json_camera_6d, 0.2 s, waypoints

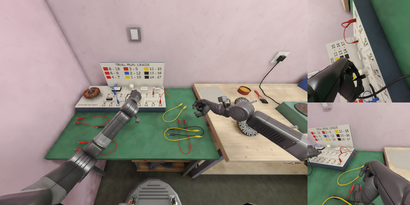R 233 53 606, -67 50 54, 4 -71 71, 12, tips 17 28 106, 17 66 108, 6 44 74, -10 40 66, -21 39 60. L -161 -37 727, -61 -16 77, -73 49 -48, 0, tips 18 -35 106, 19 -56 108, 7 -45 62, -10 -43 56, -22 -41 51. Base. Head 0 45. Camera 1458, 0 -70 -71
{"right": {"position": [0.233, 0.053, 0.606], "rotation": [-0.741, -0.495, -0.454, 0.040, -0.707, 0.706], "gripper": 0.012, "thumb": [0.017, 0.028, 0.106], "index": [0.017, 0.066, 0.108], "middle": [0.006, 0.044, 0.074], "ring": [-0.010, 0.040, 0.066], "little": [-0.021, 0.039, 0.060]}, "left": {"position": [-0.161, -0.037, 0.727], "rotation": [0.301, 0.858, 0.415, -0.730, 0.488, -0.479], "gripper": 0.000, "thumb": [0.018, -0.035, 0.106], "index": [0.019, -0.056, 0.108], "middle": [0.007, -0.045, 0.062], "ring": [-0.010, -0.043, 0.056], "little": [-0.022, -0.041, 0.051]}, "base": [0.000, 0.000, 0.000], "head": [-0.001, 0.784]}

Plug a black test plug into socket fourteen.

{"right": {"position": [0.232, 0.053, 0.605], "rotation": [-0.737, -0.493, -0.462, 0.033, -0.709, 0.704], "gripper": 0.013, "thumb": [0.017, 0.027, 0.107], "index": [0.018, 0.067, 0.108], "middle": [0.006, 0.044, 0.074], "ring": [-0.010, 0.040, 0.066], "little": [-0.021, 0.039, 0.060]}, "left": {"position": [-0.165, -0.030, 0.740], "rotation": [0.302, 0.852, 0.427, -0.715, 0.499, -0.491], "gripper": 0.000, "thumb": [0.018, -0.039, 0.104], "index": [0.020, -0.051, 0.105], "middle": [0.007, -0.045, 0.063], "ring": [-0.010, -0.043, 0.056], "little": [-0.021, -0.040, 0.053]}, "base": [0.000, 0.000, 0.000], "head": [-0.002, 0.784]}
